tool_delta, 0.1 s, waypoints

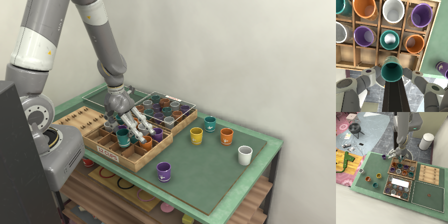R -212 695 1007, 1 100 -1, 84 -1 -54, 48, tips 0 -37 176, 30 126 156, 0 34 179, -30 127 155. Base. Camera 835, -2 52 85, 100 5 0

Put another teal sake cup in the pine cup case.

R501429503501500471485t500507499m500490497r500501499 B500500500
